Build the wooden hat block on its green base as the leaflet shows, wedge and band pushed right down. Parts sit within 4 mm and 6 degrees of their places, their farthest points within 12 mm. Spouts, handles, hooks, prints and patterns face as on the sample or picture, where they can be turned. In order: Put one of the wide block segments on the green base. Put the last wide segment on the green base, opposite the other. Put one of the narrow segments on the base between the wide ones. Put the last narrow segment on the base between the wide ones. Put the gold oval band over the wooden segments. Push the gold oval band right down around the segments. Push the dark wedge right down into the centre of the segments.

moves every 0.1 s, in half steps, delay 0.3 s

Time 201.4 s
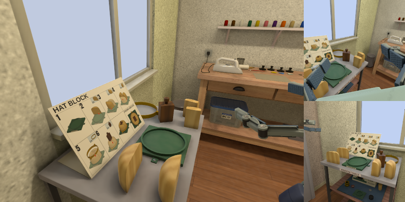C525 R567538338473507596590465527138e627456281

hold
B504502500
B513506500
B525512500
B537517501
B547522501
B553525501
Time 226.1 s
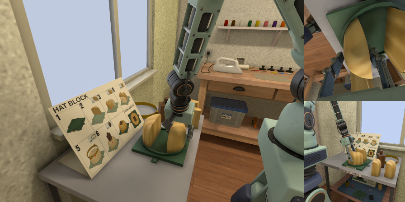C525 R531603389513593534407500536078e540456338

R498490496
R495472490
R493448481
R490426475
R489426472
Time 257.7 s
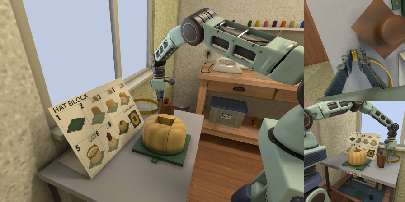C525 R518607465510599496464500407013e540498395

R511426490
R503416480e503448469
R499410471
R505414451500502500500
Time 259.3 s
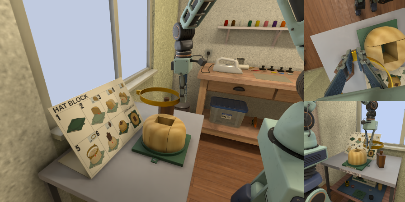C525 R538574416510599497463501407013e557450357

R507518405
R503514427
R501510449
R500504474
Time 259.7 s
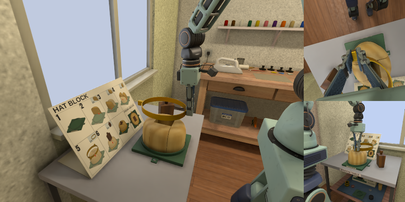C525 R542579392510599497463501407013e565443345

R500500493
hold
hold
R500516500500500500500
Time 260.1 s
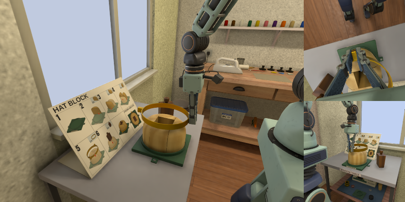C525 R542580385510599496463500407013e567442343

R500534500499500497500e459516510
R499546502499500497500e448526515
R499552502499500497500e449528522
R499548502e459526524
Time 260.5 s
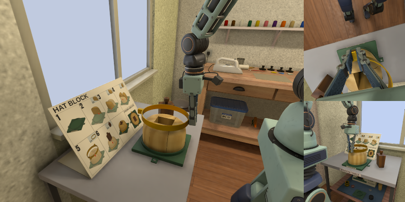C525 R542584385511599496463500407013e563444344

R499540502
R500532500
R503524499500500500500
R500516500
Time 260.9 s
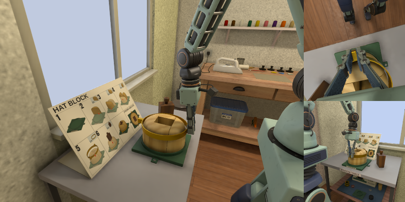C525 R542593386513599495463500407013e554449347

hold
hold
hold
R500502500499500497522
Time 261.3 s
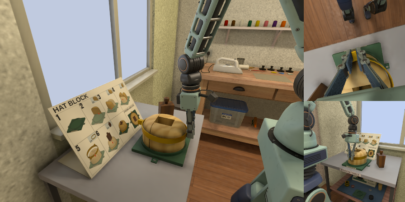C525 R542597385512599495464500407013e552451351

hold
hold
hold
hold
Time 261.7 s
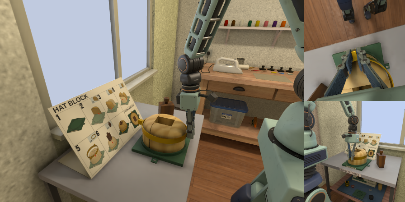C525 R542598385512599495464500407017e552451351

hold
R500488500500500500514
R500468500501500503500
R493442500501500506532
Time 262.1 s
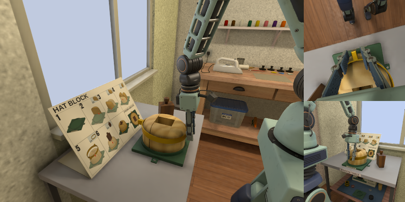C525 R542598385513599495464500407036e551451350

R478420501503500507500
R451428500503500507500
R417464500502500508500
R392490503504500509500
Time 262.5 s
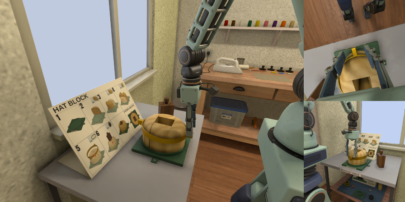C525 R540586386509599496464500407069e561445345

R387502503504500509500
R406518500502500508500
R435546502503500507500
R465562504501500506500
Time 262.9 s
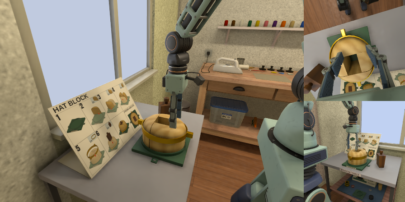C525 R519581386503600499464500407069e557447342

R489556503
R501544503
R502538501
R502530501
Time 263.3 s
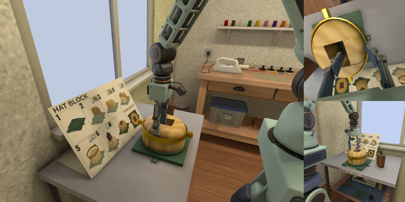C525 R510592386501600499464499407069e547453346

hold
R503506502
hold
hold
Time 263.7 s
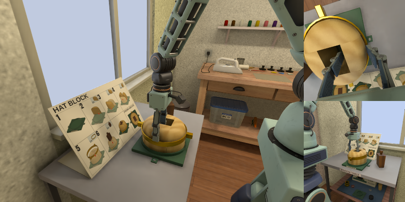C525 R510597386500600499464499407069e544456349

hold
R502484501
R502462501
R502436504
R507422511e542468470
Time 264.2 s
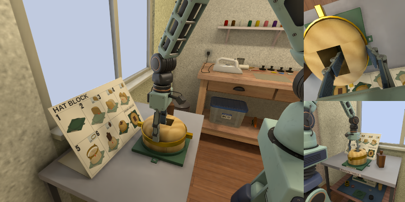C525 R510597386500600499463499407069e545455349

R520438540
R535466569501500498500
R540496586
R537518577
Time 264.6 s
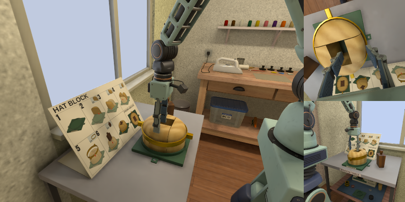C525 R511585387499600499464499407069e551450344

R523540547
R510554518
R502552504
R501542503
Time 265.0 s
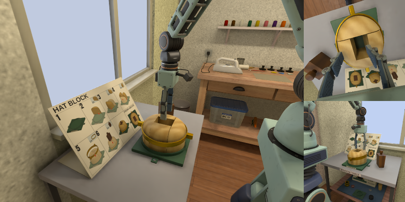C525 R519584405500600499463499407069e551452353

R502536504
R502538501
R500538500
R500532500
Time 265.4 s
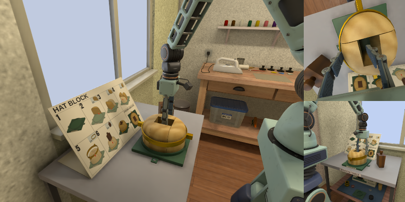C525 R520594406500600500464500407068e547457358

R499520497
R499508497
hold
hold
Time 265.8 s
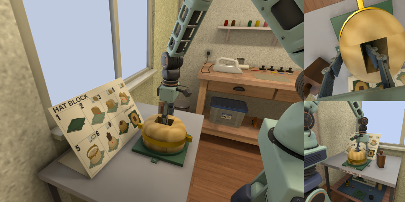C525 R520601407500600500464500407069e544460361

R500482500
R500456500
R498424499
R495410490
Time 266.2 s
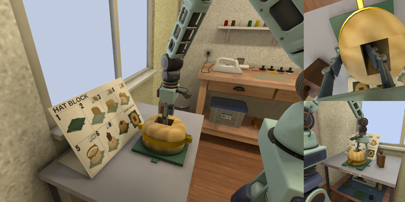C525 R520600406500600500464500407069e545459360

R478428460
R461458431
R451492413e494492449
R455522418e477504462
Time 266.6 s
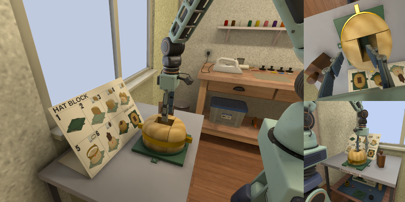C525 R519585405500600500463500407069e551453354

R469552448e464520489
R487570480e455530515
R499568497e462530523
R502552501e472524522
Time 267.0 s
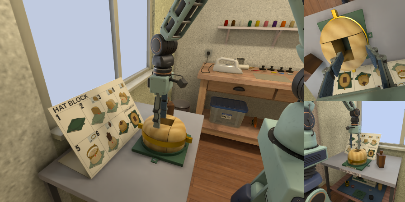C525 R509587387500600500464501407069e549451344

R501542498e478522520
R500540500e479520518
R500540500e481522516
R501534503e482520514
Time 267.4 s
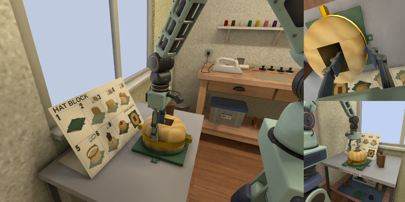C525 R509599386500600500464500407069e542457348

R502520501e490512508
Re496506502
hold
hold
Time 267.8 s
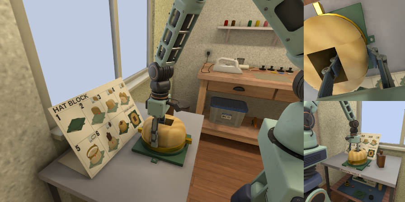C525 R509605386500600499464499407069e539460351

R502486501
R500462500
R498430499
R502408501
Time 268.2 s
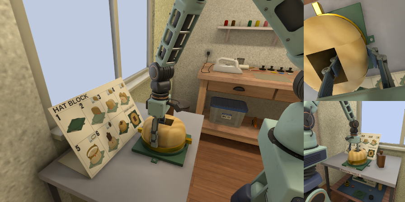C525 R509604386500600499463499407069e540460351

R513408517
R525424539
R540456565
R551490581
